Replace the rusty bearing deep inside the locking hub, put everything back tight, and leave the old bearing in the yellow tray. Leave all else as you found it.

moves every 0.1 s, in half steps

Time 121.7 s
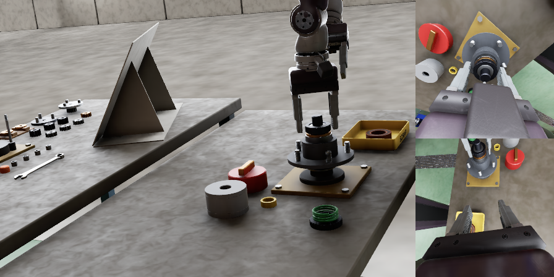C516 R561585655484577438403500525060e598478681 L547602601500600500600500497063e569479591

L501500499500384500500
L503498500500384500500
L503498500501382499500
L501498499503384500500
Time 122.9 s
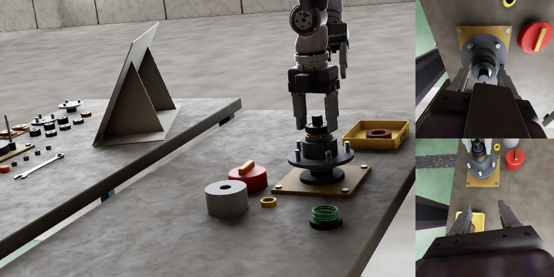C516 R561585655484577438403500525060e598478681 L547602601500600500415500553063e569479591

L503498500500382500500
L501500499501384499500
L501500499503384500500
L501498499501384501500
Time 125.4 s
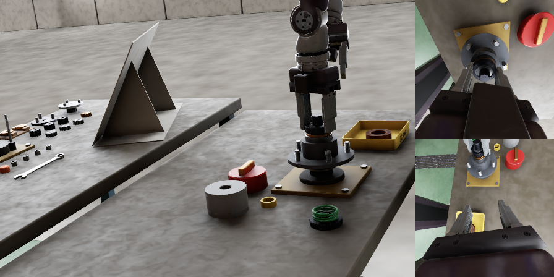C516 R562585655484577438403500525060e598478681 L547602601500600500437501577051e569479591

L499498499500618503500
L499498499499618501500
L499498499500618500500
L499498499500616500500
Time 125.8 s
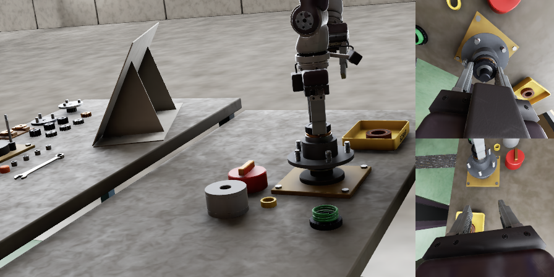C516 R562585655484577438403500525060e598478681 L547602601500600500515500599051e569479591

L499498499499618501500
L497498500500618503500
L497498500500618503500
L497498500499616501500
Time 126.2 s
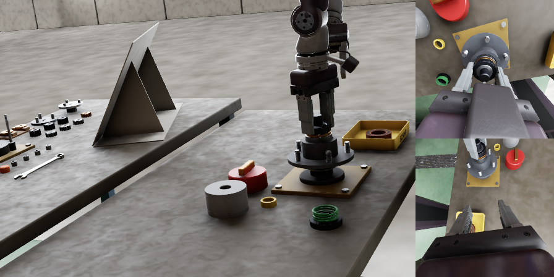C516 R562585655484577438403500525060e598478681 L547602600500600500583499555051e569479591

L499498499499616501500
L499498499500618503500
L499498499500616503500
L499498499500616503500
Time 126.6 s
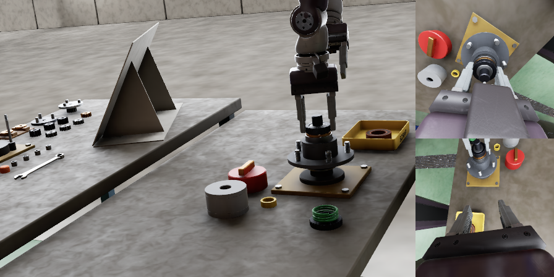C516 R561585655484577438403500525060e598478681 L547602600501600500597499476051e569479591

L499498499500618503500
L499498499500618503500
L499498499500616503500
L499498499500618503500
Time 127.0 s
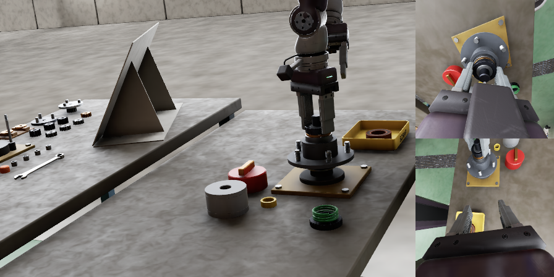C516 R562585655484577438403500525060e598478681 L547602600501600500547499412051e569479591

L499498499500618503500
L499498499500614503500
L499498499501580501500
hold
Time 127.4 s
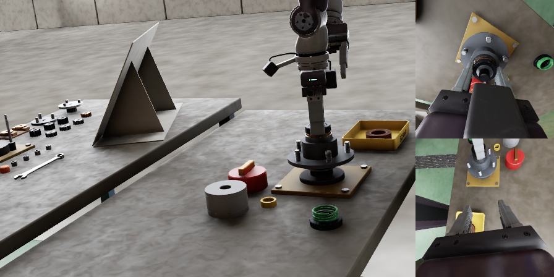C516 R562585655484577438403500525060e598478681 L547602601501600500483500402051e569479591

L499498499501508501500
hold
L501498499500500500500
hold
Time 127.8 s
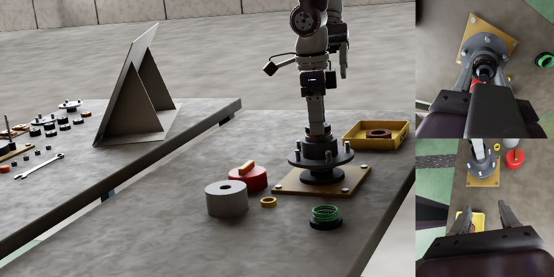C516 R562585655484577438403500525060e598478681 L547602601501600500481500402051e569479591

hold
hold
L501498499500498500512
hold
L501498499500500500500
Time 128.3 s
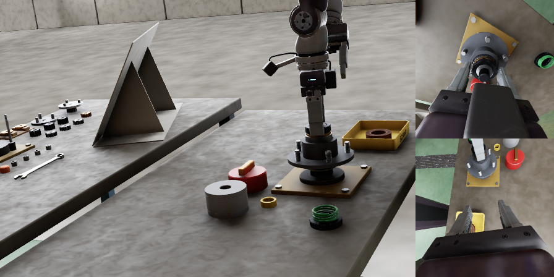C516 R561585655484577438403500525060e598478681 L547602600501600500482500402063e569479591

hold
hold
L501500499501476501500
L500498500501438501500
L500498500500410500500
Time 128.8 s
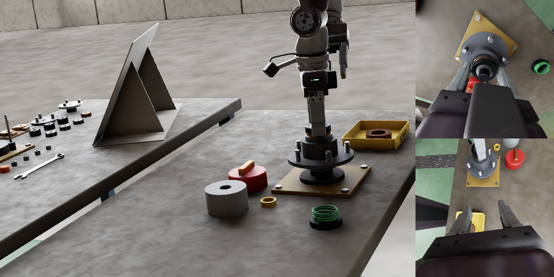C516 R562585655484577438403500525060e598478681 L547602600500600500502500400063e569479591

L500498500500404500500
L501498499500404500500
L503498500500402500500
L503498500500402500500
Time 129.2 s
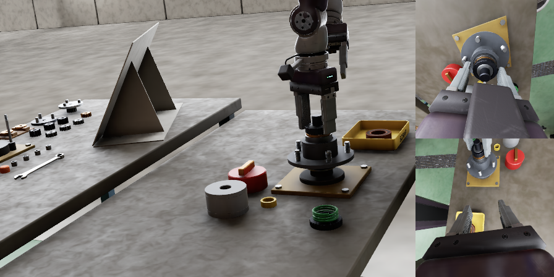C516 R561585655484577438403500525060e598478681 L547602600500600500566500425063e569479591

L501500499501402501500
L501500499501402501500
L501498499501402499500
L503498500501426499500
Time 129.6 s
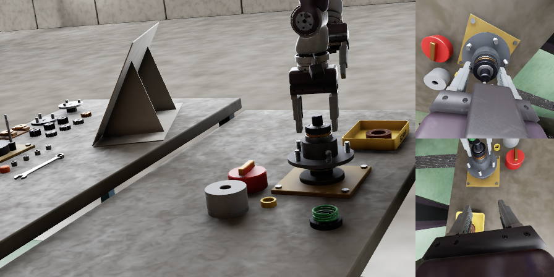C516 R562585655484577438403500525060e598478681 L547602600500600500599500486063e569479591

L503498500500466500500
hold
hold
L500498500500500500477
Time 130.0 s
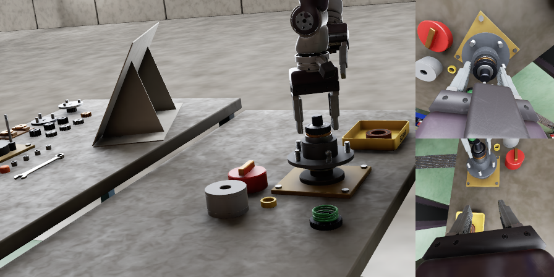C516 R562585655484577438403500525060e598478681 L547602601500600500600500501063e569479591

hold
hold
hold
hold
L499498499501522501500
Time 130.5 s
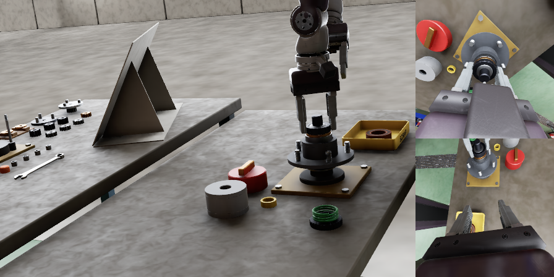C516 R562585655484577438403500525060e598478681 L547602600500600500600500502051e569479591

L499498499501552501500
L499498499499572501500
L499498499499580501500
L499498499499582501500
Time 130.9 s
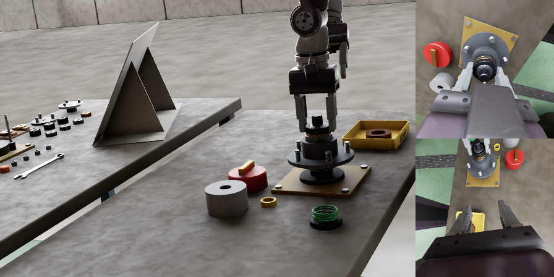C516 R562585655484577438403500525060e598478681 L547602600501600500591500458051e569479591

L499498499501582501500
L499498499501566501500
L499498499499546501500
L499498499499530501500
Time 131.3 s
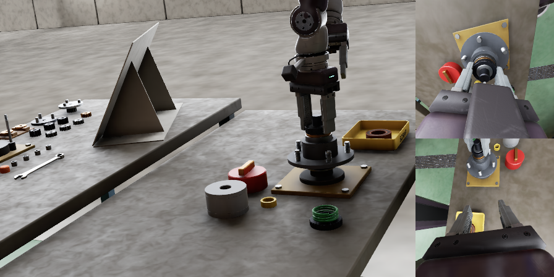C516 R562585655484577438403500525060e598478681 L547602600501600500563500422051e569479591

L499498499500526503500
L499498499501524501500
L499498499500524500500
L499498499500526503500
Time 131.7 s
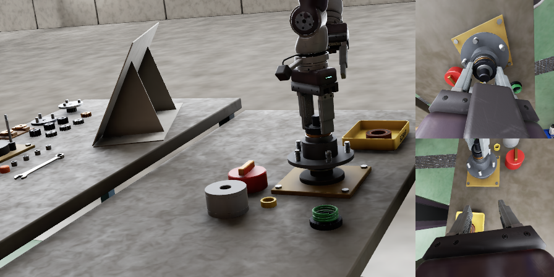C516 R562585655484577438403500525060e598478681 L547602600501600500550500413051e569479591

L499498499500526503500
L499498499500522500500
L499498499500516500500
L499498499500512503500
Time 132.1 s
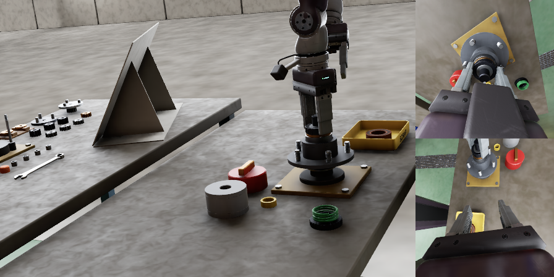C516 R562585655484577438403500525060e598478681 L547602600501600500538500407051e569479591

L499498499500510503500
L499498499501510501500
L499498499500510500500
L499498499500510500500
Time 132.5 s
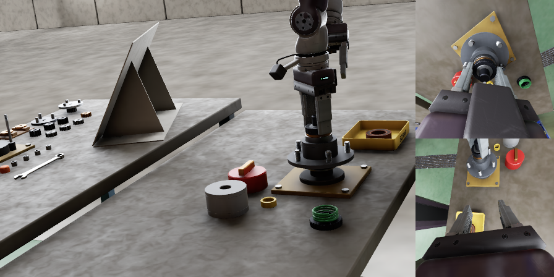C516 R562585655484577438403500525060e598478681 L547602600501600500533500405051e569479591

L499498499500510503500
L499498499500512503500
L500498500500512500500
L500498500500510500500
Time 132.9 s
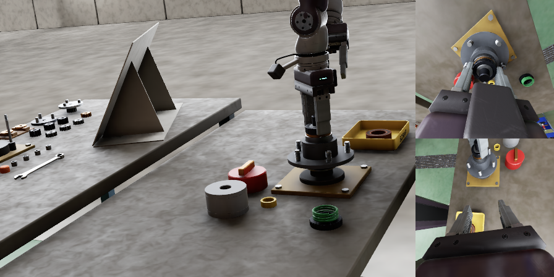C516 R562585655484577438403500525060e598478681 L547602600501600500527500404051e569479591

L500498500500510500500
L500498500501510501500
L503498500501510501500
L503498500500508500500
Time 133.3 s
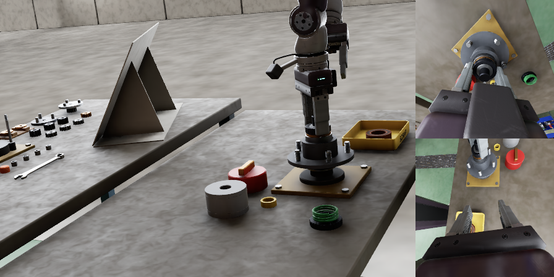C516 R561585655484577438403500525060e598478681 L547602600501600500522500402051e569479591

L503498500500508500500
L503498500500510500500
L503498500500512500500
L501498499500500500500
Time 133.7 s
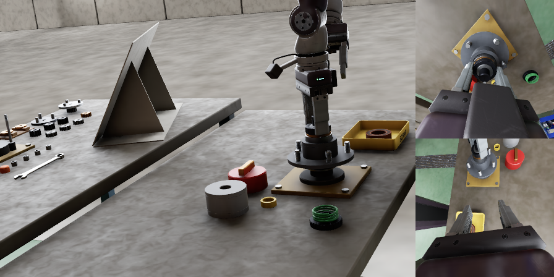C516 R562585655484577438403500525060e598478681 L547602600501600500518500402051e569479591

hold
hold
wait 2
L501498499500506500500
L501498499500512500500
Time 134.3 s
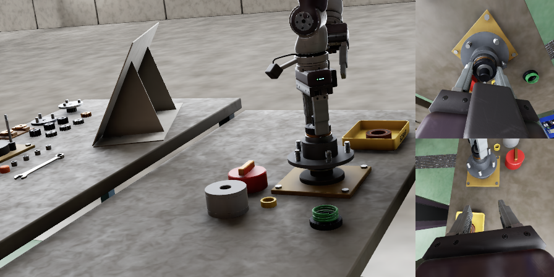C516 R562585655484577438403500525060e598478681 L547602600501600500517500402051e569479591

L501498499500512500500
L501498499500510500517
hold
L503498500
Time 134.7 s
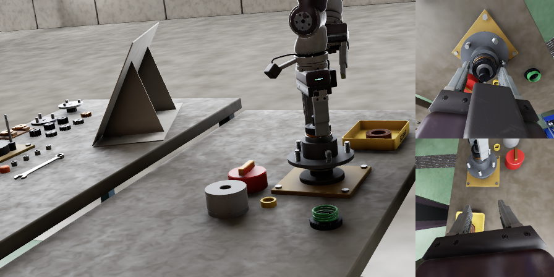C516 R561585655484577438403500525060e598478681 L547602600501600500513500401068e569479591

hold
L503496500
L501480499
L499460499500498500500
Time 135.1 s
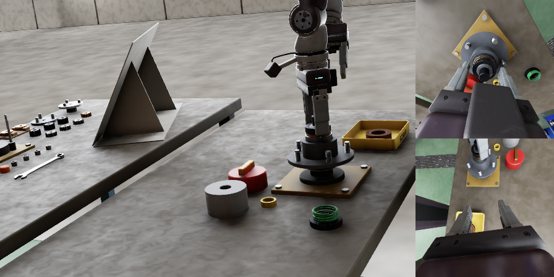C516 R561585655484577438403500525060e598478681 L547601600501600500512500401068e570478591

L493438493500484500500
L481430488500466500526
L460452478500438500500
L443482471500412500500
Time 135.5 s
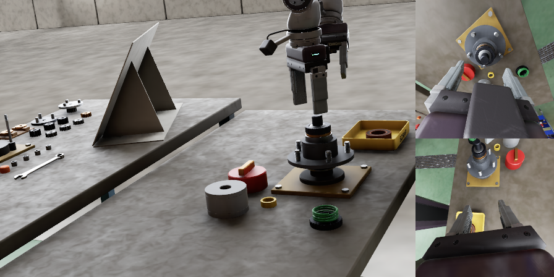C516 R562585655484577438403500525060e598478681 L542589598500600500536500407094e574470586

L436504467500402500500
L434512466500398500500
L436514467500398500500
L436512467500400500500
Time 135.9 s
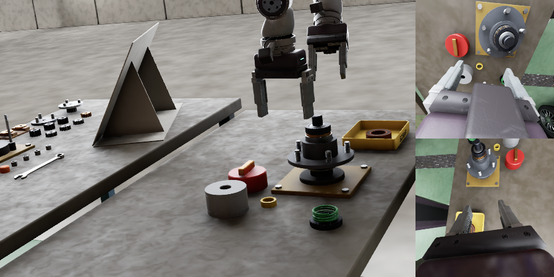C516 R561585655484577438403500525060e598478681 L529591592501600501589499454094e566475582

L438512467499402501500
L437514466499400501500
L436514467500400503500
L436516467500400503500
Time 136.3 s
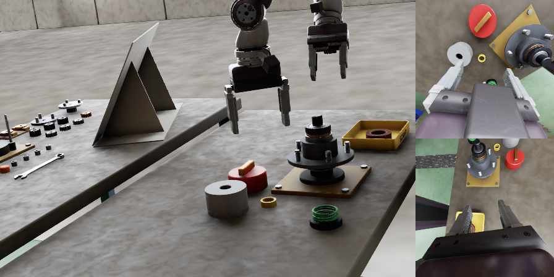C516 R561585655484577438403500525060e598478681 L515594585500600500597500523094e559482578

L437522468500400500500
L437528468500402500500
L440542471500406500500
L447554472499416501500
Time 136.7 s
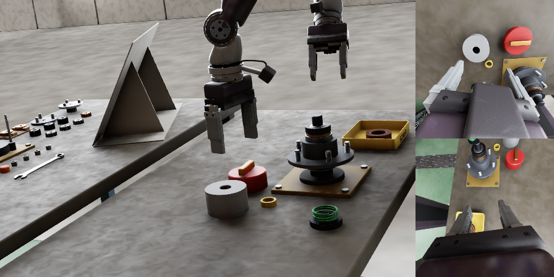C516 R561585655484577438403500525060e598478681 L502600578501600500559499581094e551493575

L462566480500438503500
L477566487500462503500
L488554495500482503500
L499536499
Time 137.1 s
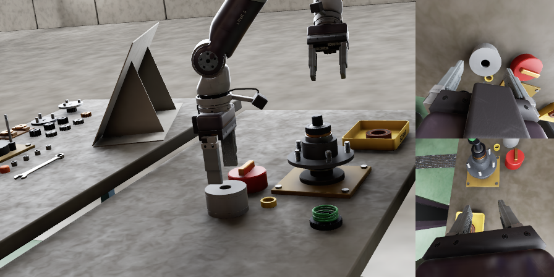C516 R561585655484577438403500525060e598478681 L496613575501600500530500595094e545506573

L503518503
hold
hold
L503498500500500500500
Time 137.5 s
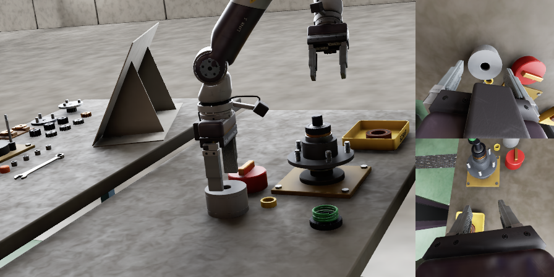C516 R561585655484577438403500525060e598478681 L496616575500600500530500595094e545508573

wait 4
L504498501
hold
hold
L501496501
hold
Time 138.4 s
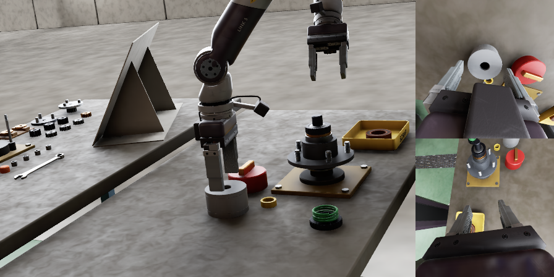C516 R561585655484577438403500525060e598478681 L496616575500600500530500595094e545508573

L501500501
L503510500
L503520500
L503530500
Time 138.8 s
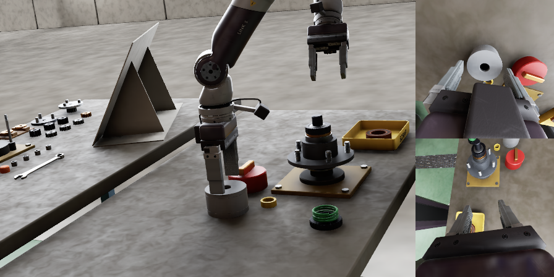C516 R561585655484577438403500525060e598478681 L496618575500600500530500595094e545510573

L500536500
L501532501
L503522500
hold
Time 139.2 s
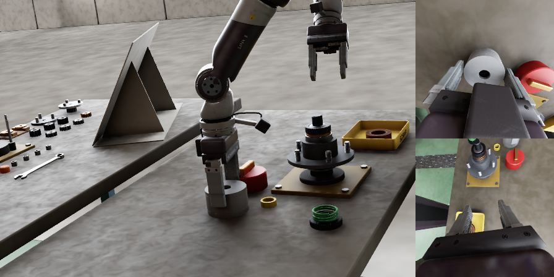C516 R561585655484577438403500525060e598478681 L496624576500600500530500595094e544516573

L503502500
hold
L501498501500500500478
hold
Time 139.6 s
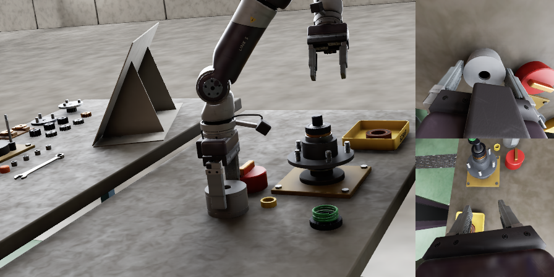C516 R561585655484577438403500525060e598478681 L496625576500600500530500595094e543516573

hold
hold
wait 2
L503478500
L503456500
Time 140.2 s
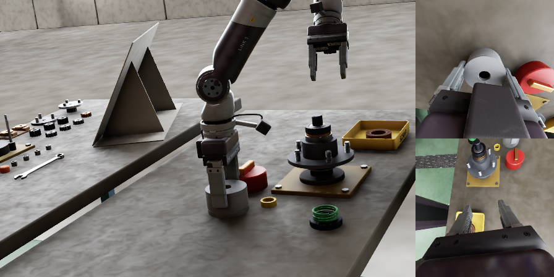C516 R561585655484577438403500525060e598478681 L496624576500600500530500595083e544515573

L504424501
L512400505
L526392513
L541394520
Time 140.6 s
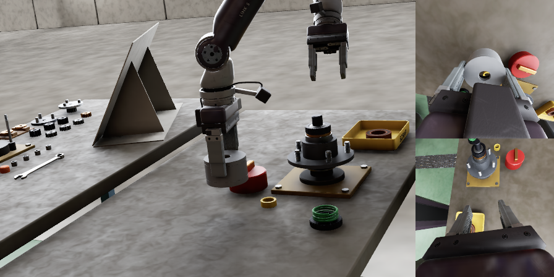C516 R561585655484577438403500525060e598478681 L498606577500600500530500595083e548499574

L558406528
L573416535
L586432541
L592446544
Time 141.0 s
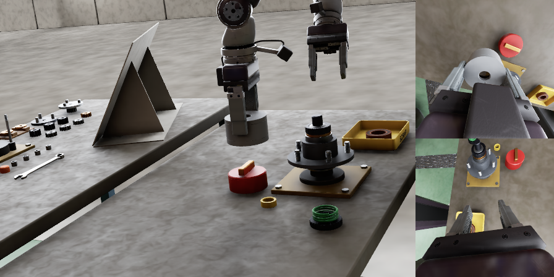C516 R561585655484577438403500525060e598478681 L510591582499600500530500595083e559481577

L596458548
L601468549
L599476548
L596480545
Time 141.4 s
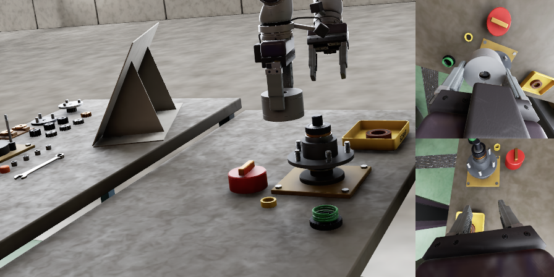C516 R561585655484577438403500525060e598478681 L532583593499600500530501595083e572470583

L585488540
L571496534
L545508521
L525514511
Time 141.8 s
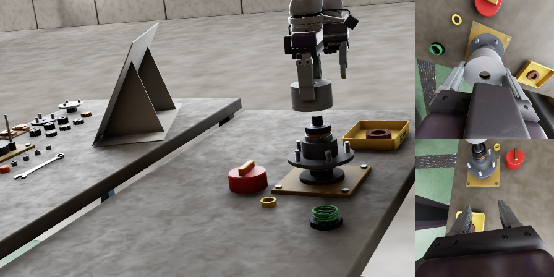C516 R562585655484577438403500525060e598478681 L546583600500600500530501595083e580466586

L512512505
hold
hold
hold
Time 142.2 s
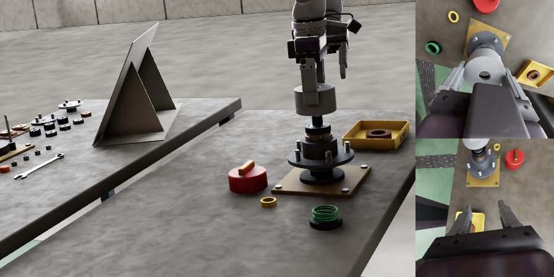C516 R561585655484577438403500525060e598478681 L547585601500600500530500595083e579467587

L501510499
L501528499
L501544499
L503548497
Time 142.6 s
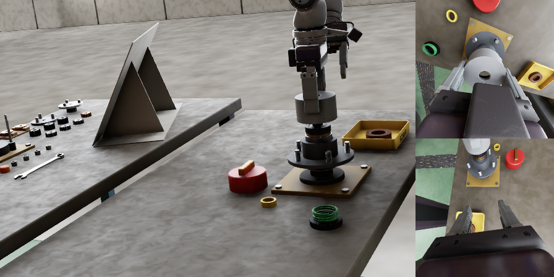C516 R562585655484577438403500525060e598478681 L547589601500600500530500595083e576471589

L501538499
L503524500
L503516500
L503514500
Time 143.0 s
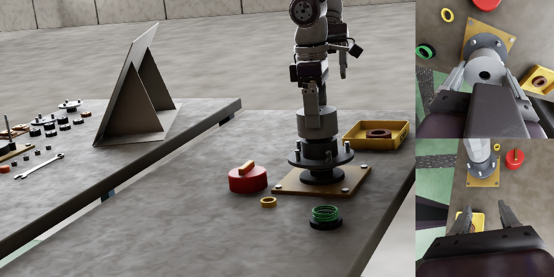C516 R561585655484577438403500525060e598478681 L547598601500600500530500595083e572476590

L501514499
L501514499
L503514500
L503512500
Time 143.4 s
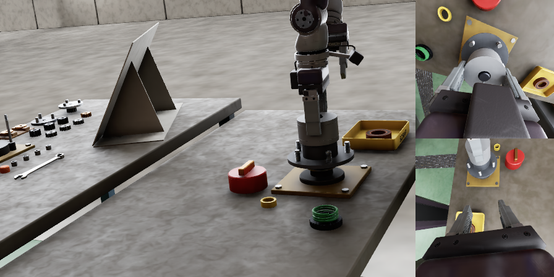C516 R561585655484577438403500525060e598478681 L547602601500600500530500595083e570479591

L501506499
hold
hold
hold
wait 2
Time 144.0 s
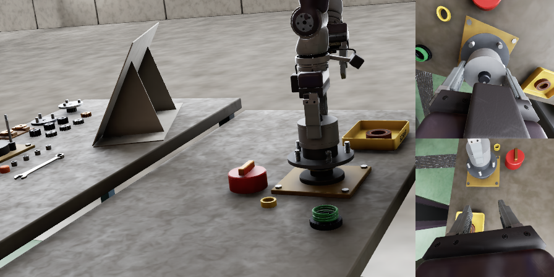C516 R561585655484577438403500525060e598478681 L547603601500600500530500595083e569480591

L500496497
hold
hold
L500498497
